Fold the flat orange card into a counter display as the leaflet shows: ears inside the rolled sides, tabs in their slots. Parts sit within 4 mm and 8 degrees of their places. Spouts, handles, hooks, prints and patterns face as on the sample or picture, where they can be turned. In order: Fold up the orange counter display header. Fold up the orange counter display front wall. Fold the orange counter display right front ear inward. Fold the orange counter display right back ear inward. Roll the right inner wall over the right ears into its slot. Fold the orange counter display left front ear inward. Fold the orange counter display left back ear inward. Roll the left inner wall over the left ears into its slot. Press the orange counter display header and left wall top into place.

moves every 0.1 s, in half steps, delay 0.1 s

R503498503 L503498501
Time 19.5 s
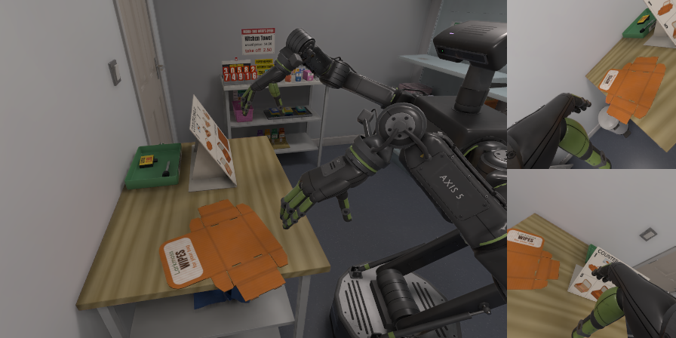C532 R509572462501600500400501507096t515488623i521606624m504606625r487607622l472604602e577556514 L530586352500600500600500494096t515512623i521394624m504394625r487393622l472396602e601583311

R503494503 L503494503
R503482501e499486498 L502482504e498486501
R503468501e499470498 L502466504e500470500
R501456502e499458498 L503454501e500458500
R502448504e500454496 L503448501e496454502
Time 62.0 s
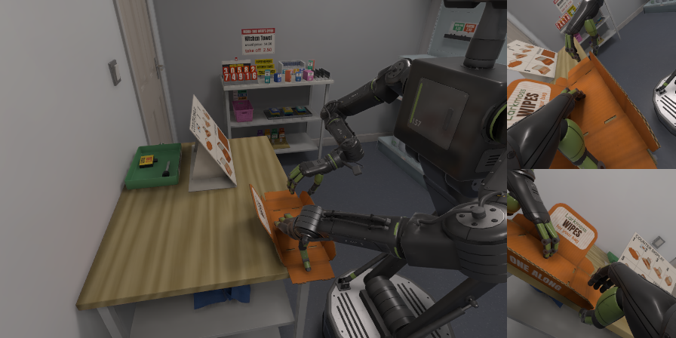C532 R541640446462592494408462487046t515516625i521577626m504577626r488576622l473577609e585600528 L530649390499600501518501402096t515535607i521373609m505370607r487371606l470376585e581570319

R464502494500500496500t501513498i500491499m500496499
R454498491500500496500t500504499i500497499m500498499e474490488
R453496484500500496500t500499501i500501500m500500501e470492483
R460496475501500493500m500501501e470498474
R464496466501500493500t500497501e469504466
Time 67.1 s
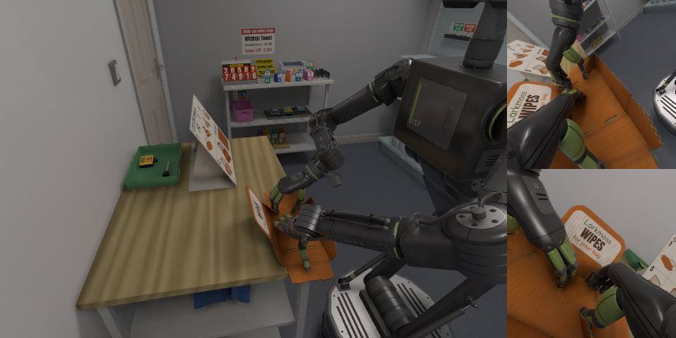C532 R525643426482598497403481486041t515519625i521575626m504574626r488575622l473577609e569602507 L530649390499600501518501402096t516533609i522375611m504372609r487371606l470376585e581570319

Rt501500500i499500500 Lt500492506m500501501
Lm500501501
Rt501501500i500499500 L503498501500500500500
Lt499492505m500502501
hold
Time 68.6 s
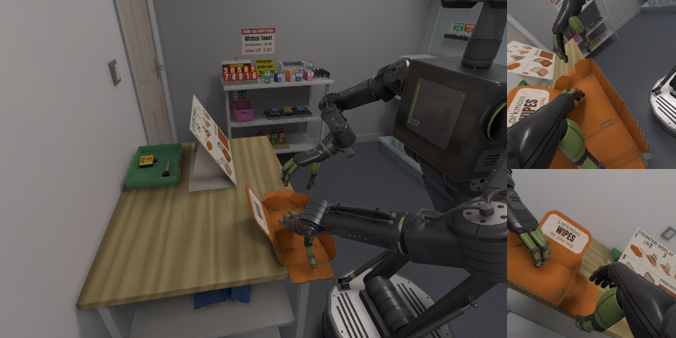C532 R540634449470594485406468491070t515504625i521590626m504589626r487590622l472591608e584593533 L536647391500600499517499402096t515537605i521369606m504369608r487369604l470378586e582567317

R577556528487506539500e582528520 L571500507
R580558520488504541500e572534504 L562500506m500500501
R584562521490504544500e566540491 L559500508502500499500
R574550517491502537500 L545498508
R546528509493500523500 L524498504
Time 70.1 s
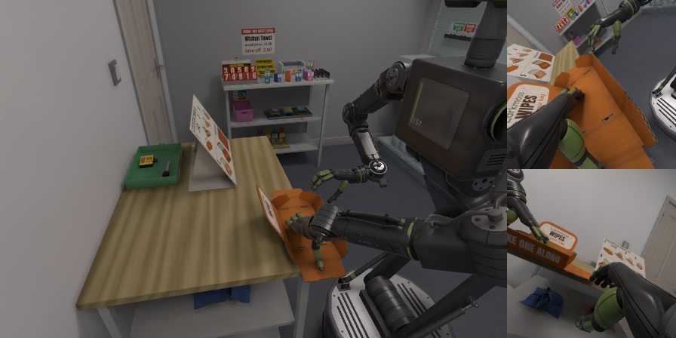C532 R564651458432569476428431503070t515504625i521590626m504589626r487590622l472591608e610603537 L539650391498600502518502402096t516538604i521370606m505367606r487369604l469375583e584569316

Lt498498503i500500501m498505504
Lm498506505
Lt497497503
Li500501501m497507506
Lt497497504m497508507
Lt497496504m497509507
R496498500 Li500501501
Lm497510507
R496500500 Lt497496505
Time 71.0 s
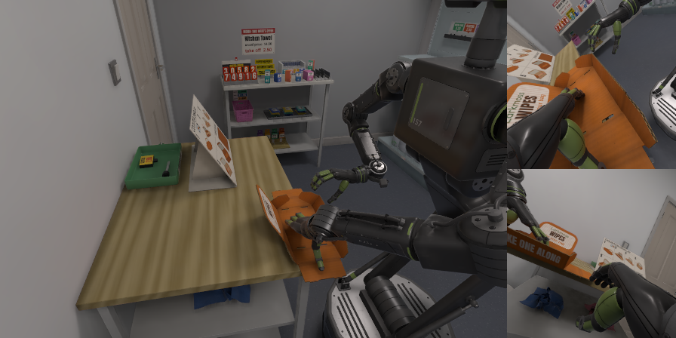C532 R564651458432569476428431503070t515504625i521590626m504589626r487590622l472591608e610603537 L539650391498600502518502402096t516538605i521370607m505367606r487369604l469375583e584569316

Lt496495505m497511507
R496506500 Lm497512507
R489536501500498500500 L503526497
R480566500 L503522497m497513507
R465574496 Li501501500
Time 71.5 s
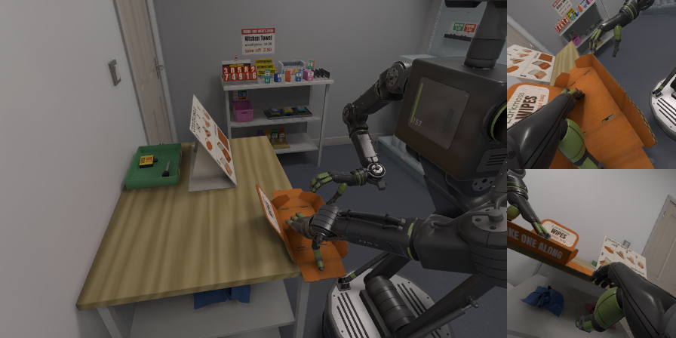C532 R563657458432569476428430503070t515504625i521590626m504589626r487590622l472591608e610604536 L539650391498600502518502402096t515537605i521370607m504367607r487369604l469375583e584569316

R456562491 Lm497514508
R458542491 Lt496495505
R464522493e480508485 Lm497515508
R469510495
R472500496 Lm497516508
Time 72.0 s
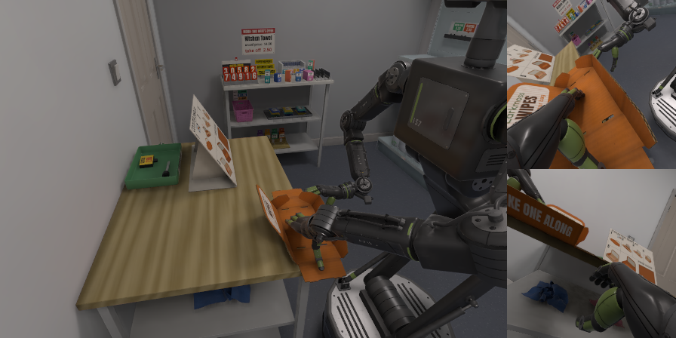C532 R553669456432569476428430503070t515504625i521590626m504589626r487590622l472591608e607610529 L539650391498600502518502402096t515537605i521371607m504367607r487369604l469375583e584569316

R482474495 Li501500500
R493448494 Lt496494505m497517508
R498440492497506497500
R499442483492512497500 Lm497518508
R498446477489514496500 Li500499500
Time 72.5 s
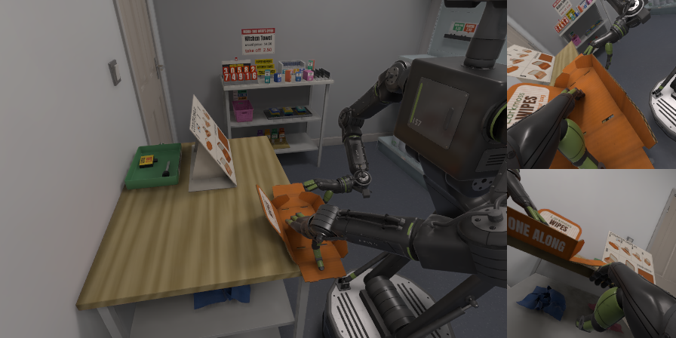C532 R550659455432570476427431506070t515504625i521590626m504589626r487590622l472591608e606608531 L539650392498600502517503402096t515537605i522371607m504367607r487369604l469375583e584569316

R496446473489516496500e496516482 Lt496494505m497519508
R496446473490516498500i500501499e494518478
R497444475491514500500e497518479 Lm499518508
R498446477489512501500e499516478
R500448476488510499500i501502500e498518477 Lt495494505
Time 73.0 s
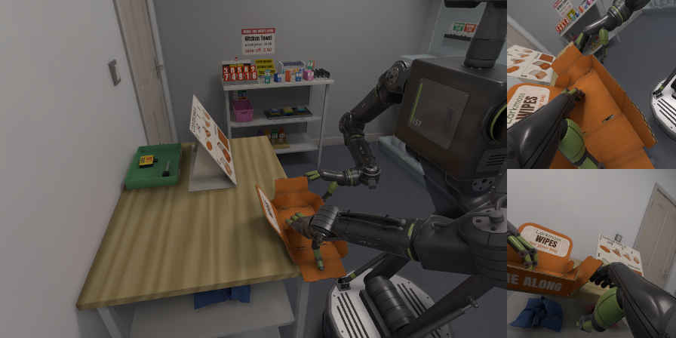C532 R550644448430569479428434523070t515504625i520588625m504589626r487590622l472591608e605612527 L539650392498600503518503402096t515537605i522370607m503370608r487369604l469375583e584569315

R499454474493508499500i501502500e496520473
R497466475496506500500
R493480475 Lm500514508
R488492475
R480496481
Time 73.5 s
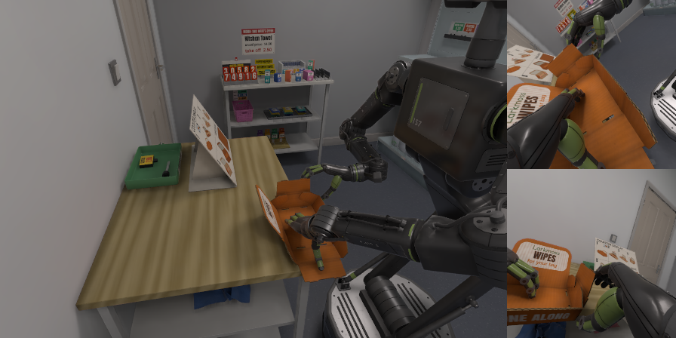C532 R550635441429568479430436531070t515504625i521589625m504589626r487590622l472591608e604617520 L539649391498600503518503402096t515537605i522370607m503372608r487369604l469375583e584569315

R473498488i501501500 Lm501513507
R472498493
R478500495 Lm501512507
R485500496t501501500
Lt495493505m501511506
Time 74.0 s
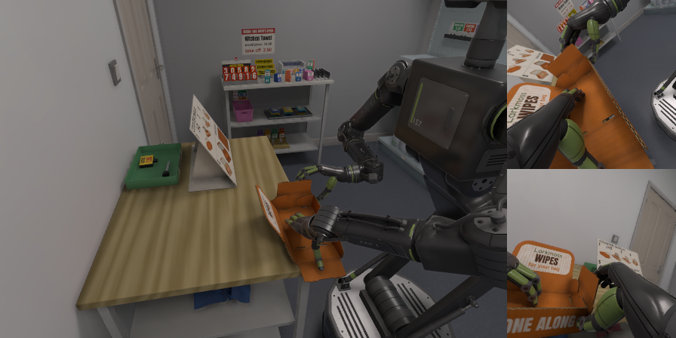C532 R545634439429568479430436530071t514504624i521590625m504589626r487590622l472591608e602618517 L538649391498600503519504402096t515537605i522370607m503371609r487369604l469375583e584569315

Rt502501500
hold
Lt498496504i500502501m501505504r500502502l501501502
R493502494508488498500t503502500 Lt500496504i499503502m501502501
R491500489519474498500 Lm501500501
R490500487522468494500e468466530 Lt500496503
R489502485520468491500t504502500 Lm500501502
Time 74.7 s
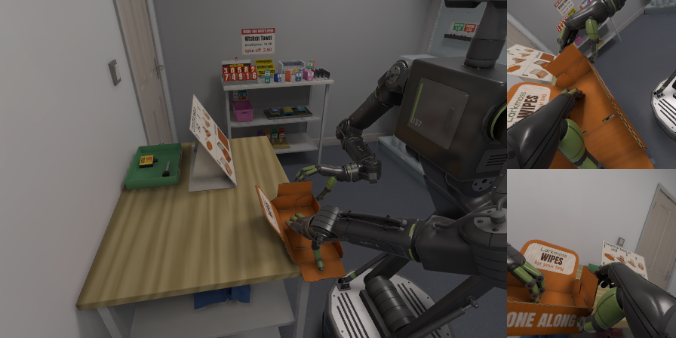C532 R544634437432570478427435520071t514504624i521590625m504589626r487590622l472591608e600616520 L538650391498600503519503402096t516537605i521372608m504370607r487371606l470377586e584569315

R489504485520470486500
R489506485520474482500i501500500
R486508484522480477500t504502501i501500500
R486508484521484475500
R488510488520492476500i500499501
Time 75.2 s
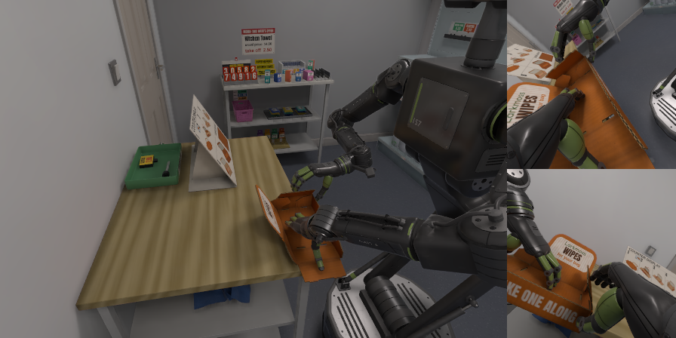C532 R543634434448583477417445489072t515503624i521591625m504589626r487590622l472591608e591608525 L538650391498600502518502402096t516537605i520372608m503368607r487371606l470377586e584569316

R490510492516498477500e467494480
R493510494510502484500t503504501i500498501e477498484
R495510498505502491500t502504501i500499500r500496500l500497501e489500490
Rt501506500i500497500m500499499r500495500l500496501
Rt500506500m500499500
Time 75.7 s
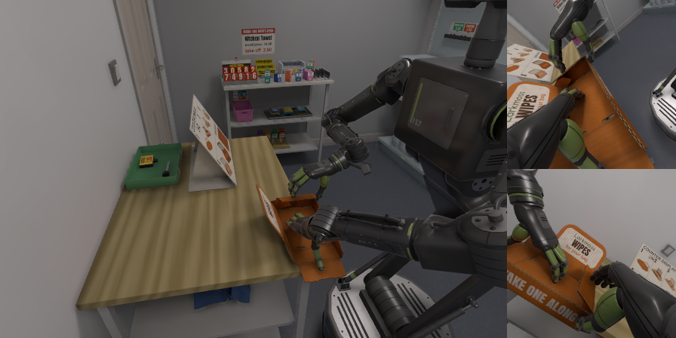C532 R542635433461591485411459481073t515502625i521592626m504589626r488589622l472591609e585606521 L538650391498600502518502402096t516537605i520371608m504368606r487371606l470377586e584569316

hold
hold
L505504497
L505486497t499497503m501503502
R496508500 L504470498t500499501i501500499m501502501r500499499l499498498
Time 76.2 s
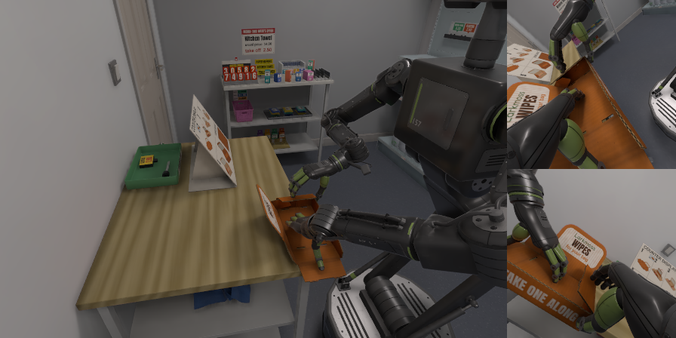C532 R542635433462591485411459481072t514503624i520593625m504588625r488585622l472587609e585606521 L539649391499600501518502402096t515536606i520372608m503369608r487371606l470377586e584568315

R497508499503500497500 L500454500t500501499i501498498r500498498l499498497
R503506501i500494501m500499500r500499500l500499500 L492426497e500456491
L483402492497498499500m500499500
L478392490t500501500
Rt501502500 L473398490499498498500
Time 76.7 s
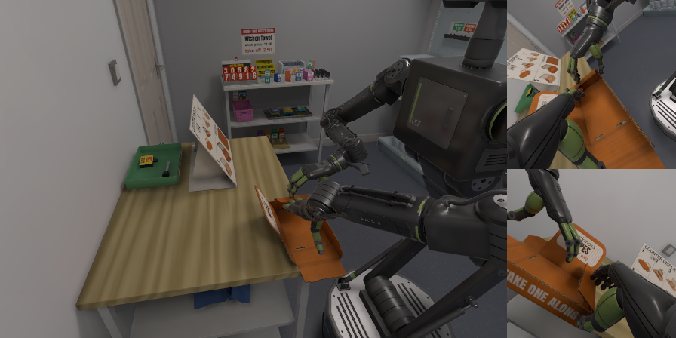C532 R541635433462591486410460481071t514505624i521594625m504588625r488585622l472586609e584606521 L536631390499600500519500402096t515536606i521370607m504370608r487369604l469375583e584559313

L457414489500498500500l500500501e492464506
Ri500495500 L435436484e481478522
L414458480l500499500e468492535
Rt501501500 L404478478
L403492481
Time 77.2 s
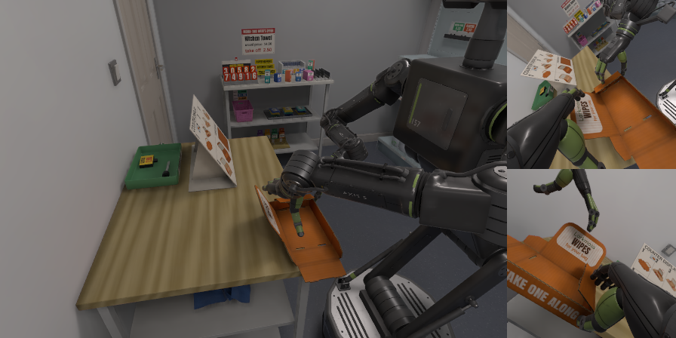C532 R541636433462591486410460481071t514505624i521594625m504588625r488584622l472586609e584606521 L519613385500600500519500402096t515536606i521370607m504369608r487369604l469375583e581552316

L413510483
Rt501501500 L440528488l500499499
Ri500496501 L468544493
Rt501501500 L489556496e491528519
L502558499e500524509
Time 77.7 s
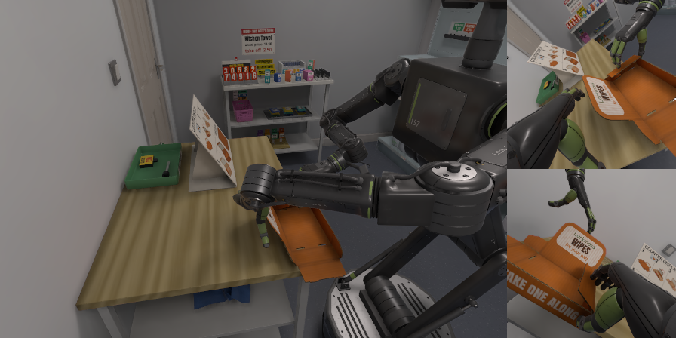C532 R541636433462591486410460481071t514505624i521594625m504588625r488584622l472586609e584606521 L502620382500600500519500402096t515536606i521370607m504369608r487369604l469375584e572558330

L513538500
L523514503
L535498504
L545490508
L552490507i501501501
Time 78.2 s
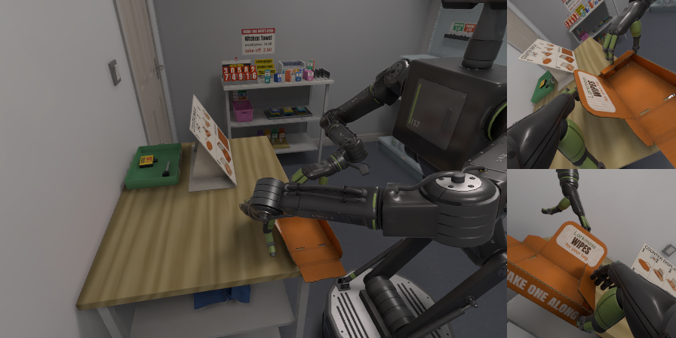C532 R541636433462591486410460481071t514505624i521594625m504588625r488584622l472586609e584606521 L507626383500600500520500402096t515536606i520369606m504369608r487369604l469375583e573561327

L554490508
L553490509i501501502
L547488507e518480476
R501506502503498492500 L535490504i500501501
R500508500506496484500 L521492503
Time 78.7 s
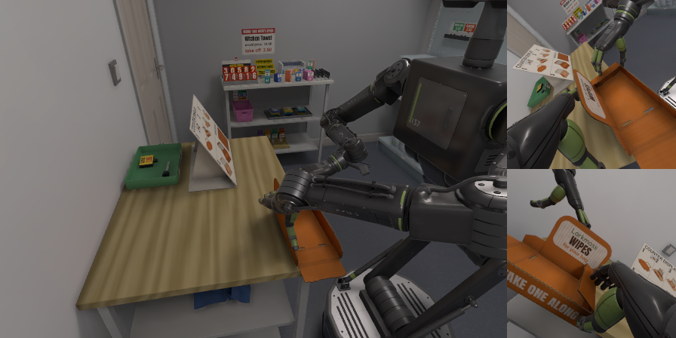C532 R541636433463592486410461481071t514505624i521594625m504588625r488584622l472586609e584606521 L520623385500600500520500402096t515536606i521370608m504369608r487369604l469375583e580557318

R497510499509494481500t501501500
R497512499510494478500
R497512499510496478500r500499500l500499500
R499514498508498483500i500499500 L503498501500500500500i501499499
hold
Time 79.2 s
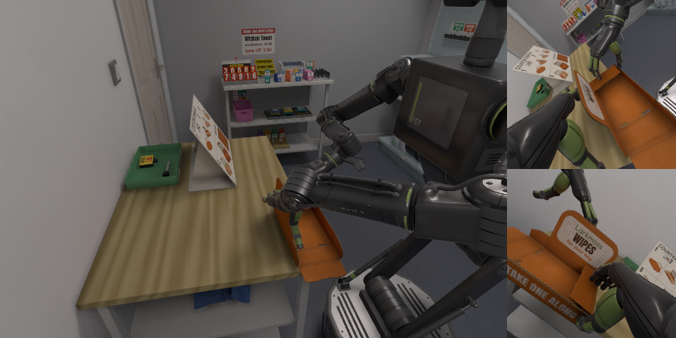C532 R540635432476597491407475475069t515504624i521590626m503587624r488584622l472585609e580603520 L522623385500600500520500402096t515536606i521371608m504369608r487369604l469375583e581556317

R503516501502500490500
Li501499499
Li501499499
L500492500t500496504i500505505m500507505r500506505l502505506
L493464503500500500500t500488510i500511510m500513510r500512510l503510511
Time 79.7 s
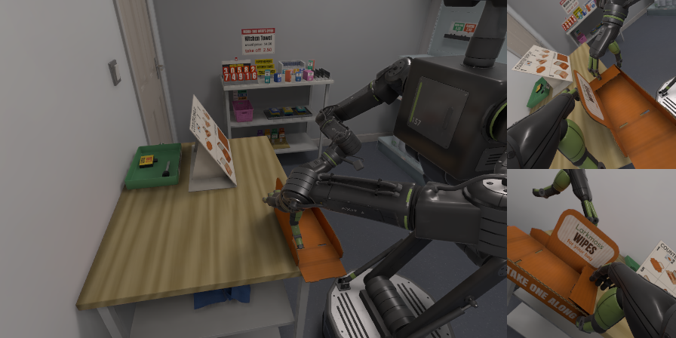C532 R540635432478597492406476475069t515504624i521589626m503586623r488584622l472585609e579603519 L522623385500600500520500402096t515536606i521371607m504370608r487369604l469375583e581556317

L486434509500498500500i500512509l502511511
L484420509500496500500t500490507i500507505m500505504r500504504l501505505
L493426510500496500500t500496503r500504503l500503502e499460503
L536454516t500504497i500502501m500500499e514464487
L582488524t500506496m500503502l500501501e533474467
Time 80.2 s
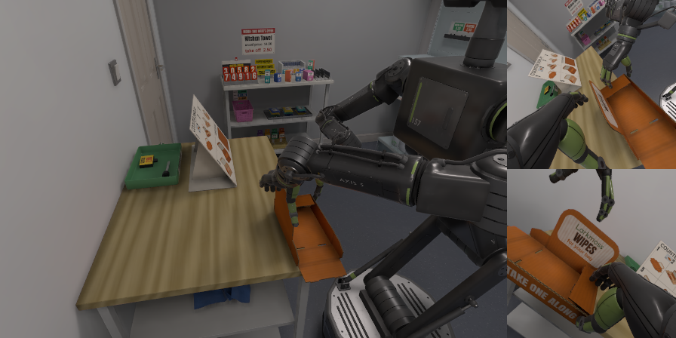C532 R540635432478597492406476475069t515504624i521589626m503586623r488584622l472585609e579603519 L520606388500600500522500403096t515523617i521382617m504381617r487381614l472386595e580549318

L605502527t500501499i500502501
L598508527
L561546522t500496503
L519586518t500497502i500499500e485532511
Rt500502501i500499500m501500502r500499500 L501608511t500497501i500501501m500501501e479546516
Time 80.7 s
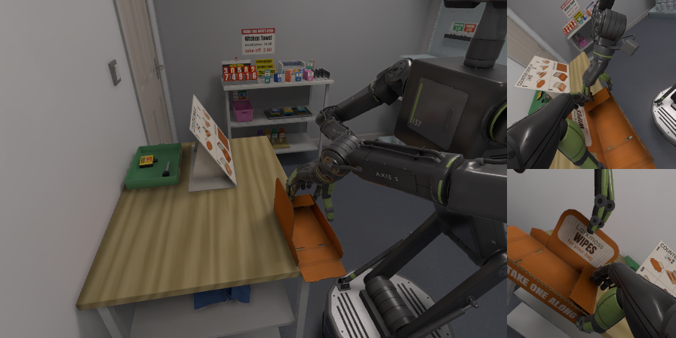C532 R541635432478597492406476475069t515504624i521589626m503587623r488584622l472585609e579603519 L541613394499600500522500403096t515524616i521384618m504384619r487383615l472386595e587546311

L495610504t501500500i500500501m500499500e482554517
Rt500502500 L496610500t500499500m500499500e484558518
L497602499e487558519
Rt500503500 L499578498
R503518503502498495500 L500552500
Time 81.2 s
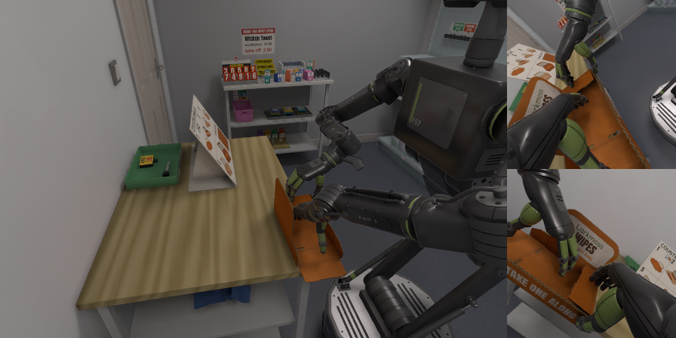C532 R540635432478597492406477475069t515504624i521589626m503586623r488583622l472585609e579603519 L541642395500600500522500402096t515522617i521384619m504383620r487383615l472386595e582560316

R505516506502490495500 L500534500t500501500
R508514512504478494500 L500530500m500501500
R506512517504464494500 L504528498t501501500
R500512520504452494500t499500500m501501501r500507500l500506499 Lt500499500m498500501
R493512519505446491500t500498500i500501500l501504500 L505526496i500499499m498501502
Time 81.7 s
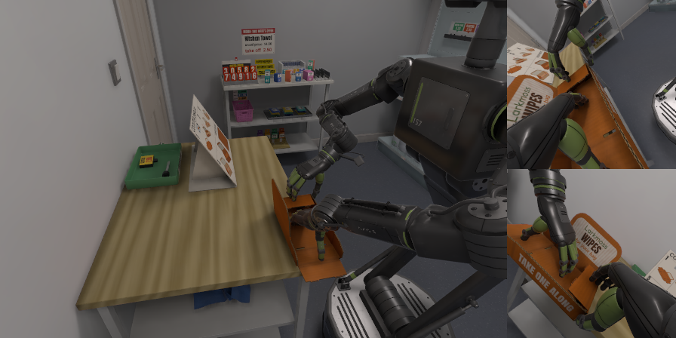C532 R541635434479597490413477456068t515506625i521589626m503589625r488583622l472585609e580598525 L540647396498600501522502403096t515523617i521384619m505383618r487383615l472386595e582565317

R492512517505446491500l501503500e495430546 L505526496496500495500m498502503
R493512510503466492500l500501500 Lt502499501
Rt500499500m502500502l500502499 Lt500499501i500501500
Lm499498501
Lt500495502i500503501m499498500
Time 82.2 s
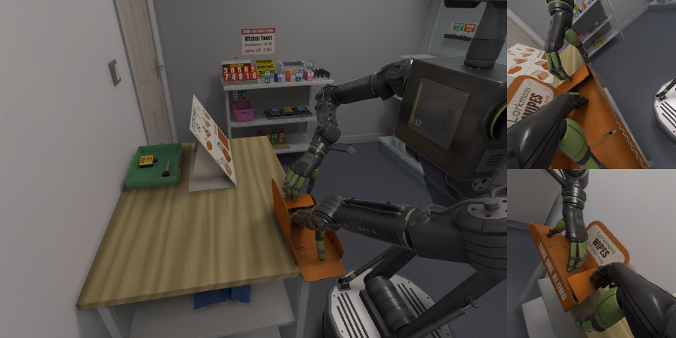C532 R540635437484598486430479432069t515504625i521589626m503588624r488590622l473590609e579586535 L540647396498600502522502403096t515524617i521384618m505384618r487383615l472386595e582565317

R497500499500500500500m502502502 L497500499500500500500
Rl499503499
hold
Rm500502501
Rm499502501
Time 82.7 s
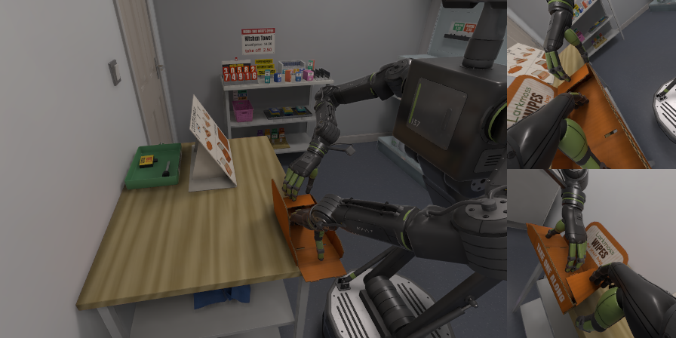C532 R539635437484598486430478432070t515504625i521589626m505588626r488590622l473589609e580586535 L539647396498600501523502403096t517523617i521386619m504382618r487383615l472386595e582565317

R503508503503494497500 L504506498
R507514510506472493500 L506518495498502496500
R507518515507460490500m500502500 L508528494497502495500
R505518511505474491500 L510528493
Rm501497501
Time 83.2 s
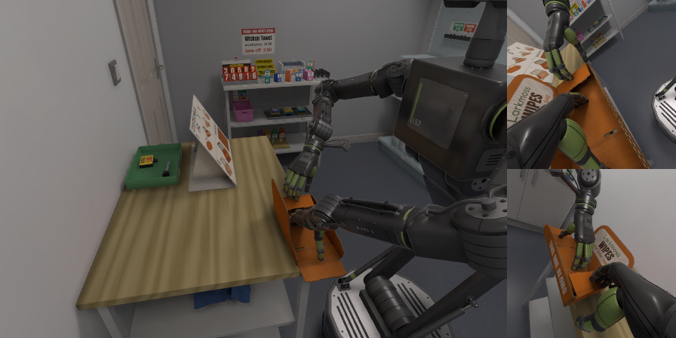C532 R540635438488598485444481420073t515504625i521589626m503594625r488590622l473589609e579580537 L540647396498600501522501403096t516523617i521385618m503381617r487383615l472386595e582566317

Rm501495501
R503514503504500494500m501494501 L507528492
Rm501493501
R502512504m501491501
Rm501490500
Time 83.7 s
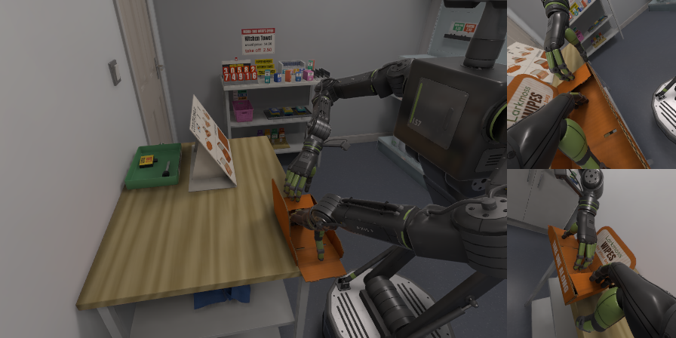C532 R540635438489598485445481419073t515504625i521589626m504595626r488590622l473589609e578579537 L540647396498600501522501403096t516523617i520385618m503381616r487383615l472386595e582566317

hold
Rm501489500
R501512502505494496500t500507500i500493500m500490500r500492500l500493500
R496514502506476495500t500511500i500489500m500488500r500488500l500489500 L508524494
R490514502506458493500t500511500i500489500m500488500r500488500 L508522494
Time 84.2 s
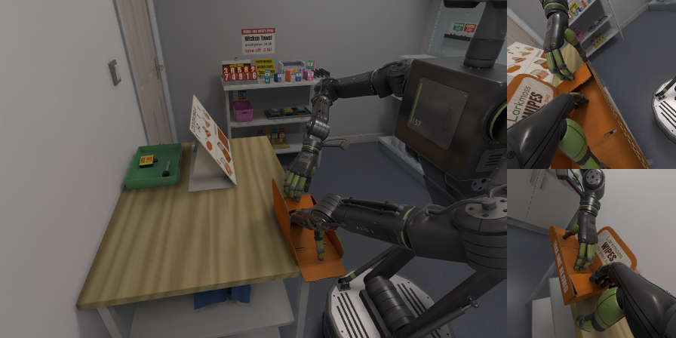C532 R540635438490598485449482416066t515507625i521586626m504591625r487587622l473585610e578578537 L540647396498600501522501403096t516523617i521385618m504381616r487383615l472386595e582566317

R489516505506452493500t500509500i500495500m500488500r500495500l499497500
R489518505506452493500t500502500i500496500m500488500r501495500l499499500
R488518503507452492500t500502500m500495500r501497501l500499500
R487518501508450494500t500502500m501495500r500499501
R487518501506450495500m501495500
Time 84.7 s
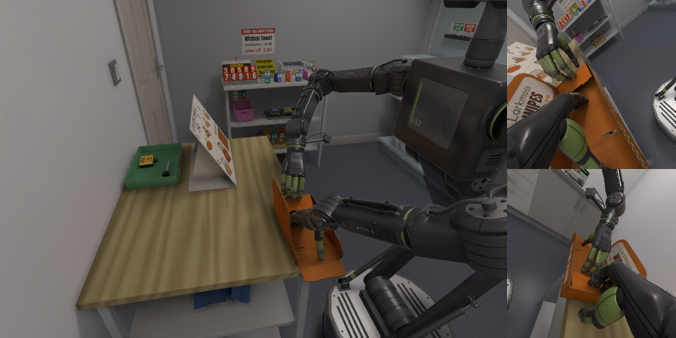C532 R536635438497599484489484402047t515517625i521576626m503581625r488573620l472578609e570569533 L540647396499600501522501403096t516523617i520385618m503380616r487383615l472386595e582566317

R488518499506454493500
R495522498510472493500t500502499i500497499m500500501
R499522498514490498500t500504499i500496499r500497500l500496500
R502522499515498500500t500499500i500499500m500497501r501500500l500499500
R503522497515500500500t500498500i500501501m500496500r500501500l500501500
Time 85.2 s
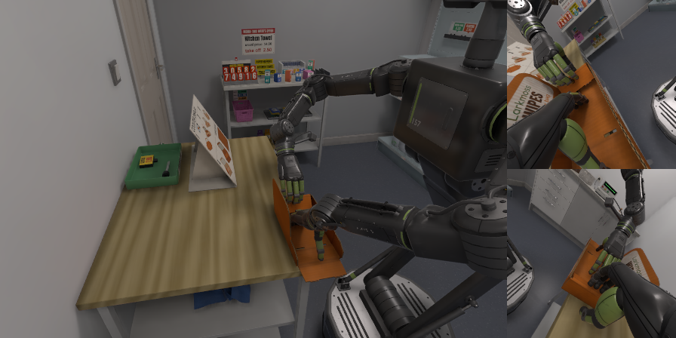C532 R534637437502599490516490402041t515521624i521574624m504579626r487574621l473576609e564572526 L540647396499600501522501403096t516523617i520385618m503380616r487383615l472386595e582565317

R503526497513502500500i500501501l500502500 L508522494
R502530495512502501500i500502501
R501530493512500501500
R502526495509500500500e487498482
R501516497
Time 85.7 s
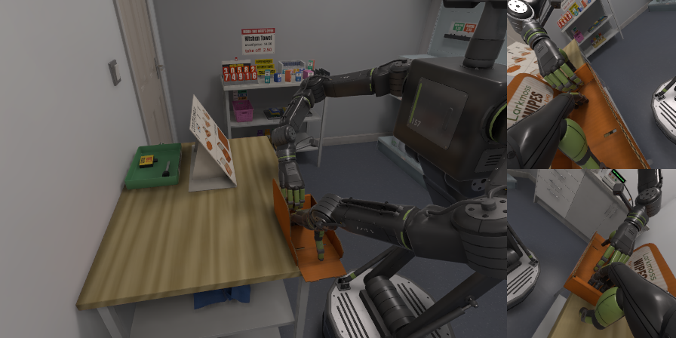C532 R534642435501600499516499401042t515518624i521576626m504575625r487576621l473578609e561572521 L540647396499600501522501403096t516523617i520385618m503380616r487383615l472386595e582565317

R501508502
hold
Ri500499500
hold
Rt500505500i500494500r500495500l500495500
R498506501i500499500
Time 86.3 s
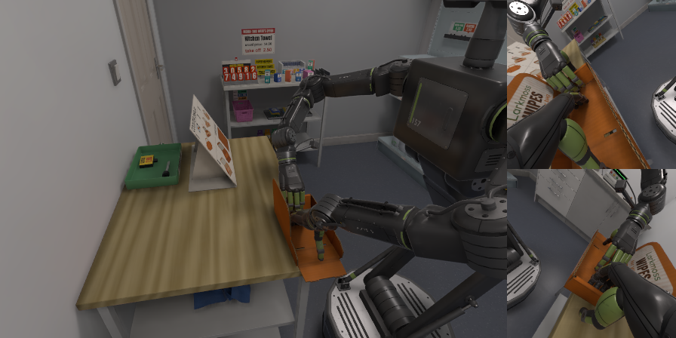C532 R534643435501600499516499401042t515518624i521576626m504575625r487576621l473578609e560572520 L540647396499600501522501403096t516523617i520385618m503380616r487383615l472386595e582565317

Rr500495500
R496506500t500503500r500501500l500495500
Rt500503500r500501500l500495500
R496504502t500503500l500495500
Rt500503500l500495500
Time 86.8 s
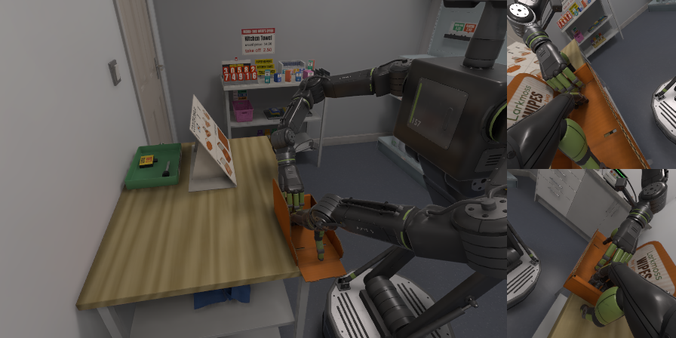C532 R533644434501600500516500401036t515524624i521575626m504575625r487573621l472570609e559572519 L540647396499600501522501403096t516523617i520385618m503380616r487383615l472386595e582565317

Rt500503500l500495500
R497502503t500503500l501500500
R498502505500502500500t500499500i500499500l500504500
Rt500509498i500493499m500496499r500499500
R498500505t502524492i499484497m500492498r500497499
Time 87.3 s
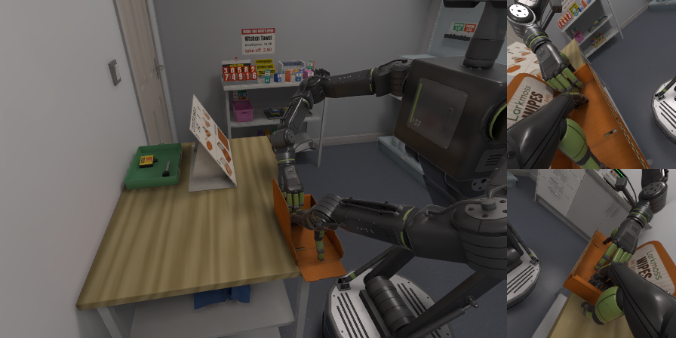C532 R533644434501600500516499401033t516528624i521575626m504575625r487574622l473568609e559572520 L540647396499600501522501403096t516523617i520385618m503380616r487383615l472386595e582565317

Rt504537482i499476493m500488496r500494499
R499502507499502498500t504531483i499477493m500488496l500499500
R498500505t504531483i499476492m501487496r500495499l500497500
R497500503500500500500t504529485r501495499
R498498501t504528485i500478493m501489497r501495499l500497499
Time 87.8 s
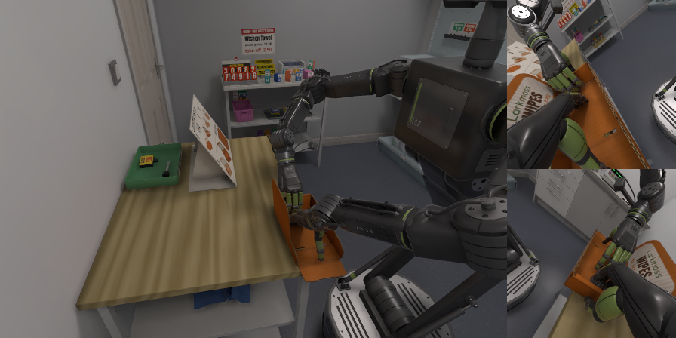C532 R533644435502600499515498401014t516541620i521569625m504570624r487570621l472570609e560573520 L540647396499600501522501403096t516523617i521385618m504380616r487383615l472386595e582565317

Rt504527486i500481494m500491498l500497499
Rr500497500
Rt503526485i499482494m500492498l500498500
Rt503528484i499481493m500491497
R502496495498500501500r500497500
hold
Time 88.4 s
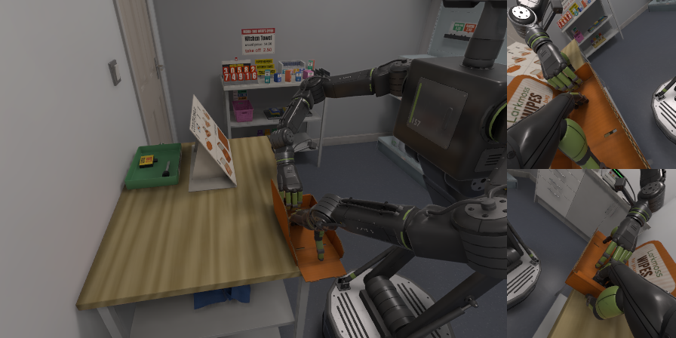C532 R533645436501600499516498401003t516544620i520562624m504563624r488565620l472565609e560573521 L540647396499600501522501403096t516523617i521385618m504381616r487383615l472386595e582565317

R500496496
hold
R500496496499502498500m500490496r500496499l500499500
hold
R500496496498500501500
hold
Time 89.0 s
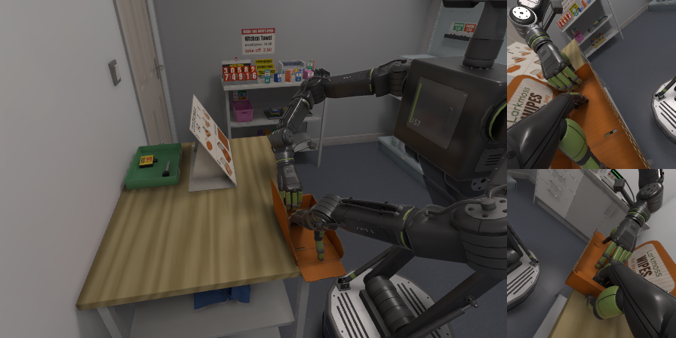C532 R533644436502600498515497401003t516544621i520562624m504563624r488564621l472565609e560573521 L540647396499600501522501403096t516523617i521385618m504381616r487383615l472386595e582565317

R501496497497502499500
R501494497496502500500
R501494497494502501500
R499494498493500499500
R499492498495500498500
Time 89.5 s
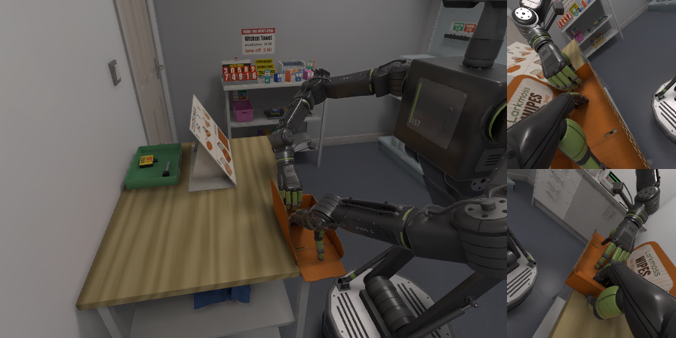C532 R533644436502600494515494401003t516544621i520562624m504563624r488564621l472565609e562574522 L540647396499600501522501403096t516523617i521385618m504381616r487383615l472386595e582565317

R500492496496502500500
R500492496494502501500
R501492497493502499500
R499490498493500499500t503528484i500482493r500495498l500498500
R499490498493500499500
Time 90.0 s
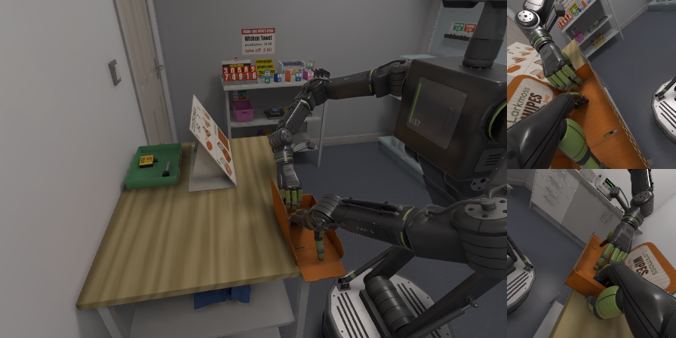C532 R533644436503599489515489402003t516544621i520562624m504563624r488564621l472565609e563575523 L540647396499600501522501403096t516523617i521385618m504381616r487383615l472386595e582565317

R500490496494502501500
R501492497496502500500
hold
Rt503527485m501490495l500497499
R500492496
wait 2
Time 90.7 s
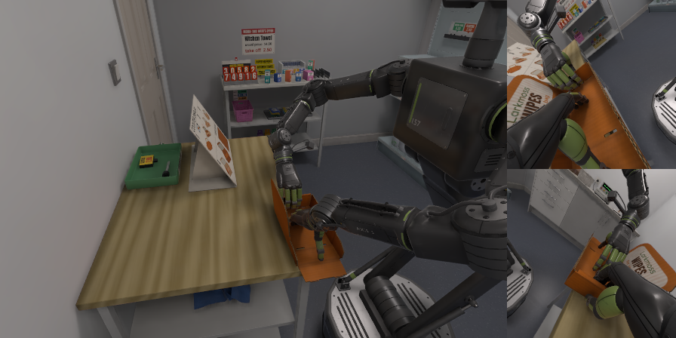C532 R533644436504599486515486402003t516544621i521561625m504562624r487563621l472565609e564576524 L540647396499600501522502403096t516523617i521385618m504381616r487383615l472386595e582566317

R501500497508502503500
R500508496518500505500
R500512496520500504500
R501516497517502503500
R500518500512502501500
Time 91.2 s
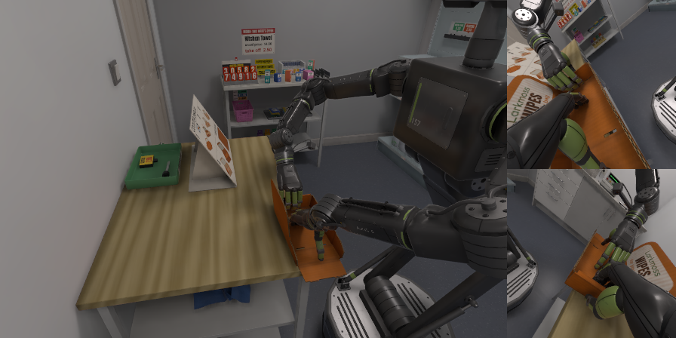C532 R533645436502600496516495401003t516544621i521561624m505562623r487563620l472564609e561574521 L540647396499600501522501403096t516523617i520385618m503381617r487383615l472386595e582566317

Ri499484494m500490495r501496499l500499500
hold
hold
R500514500t501515494i500492498m500495498r500498499
R500510500t501500500i501500500m501500500r499500500l500500499
R499506498t500498500i500502500m500502500r500502500l500502500
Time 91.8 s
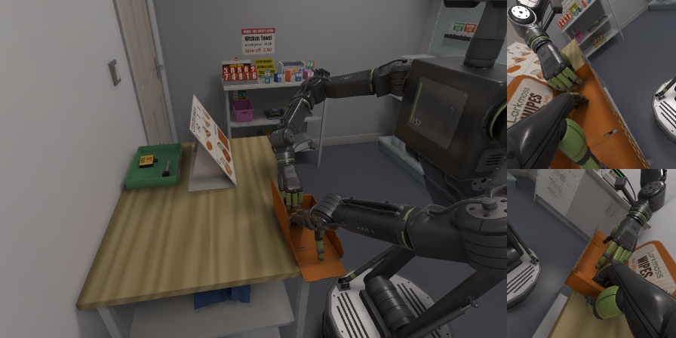C532 R533644436501600499515499401004t516543621i521561624m504562623r488563620l472563609e560573520 L540647396498600501522501403096t516523617i520385618m503380617r487383615l472386595e582566317

R499504498t500496500i500504500m500504500r500505500l500504500
R501500497t499488501i500509501m500509501r500509500l500509501
R501494497t498484501i500509500m500509501r500506501
R501482497t499485502i500505501m500503502e496484502
R501468497t499492501i500501500m499500501l500502500
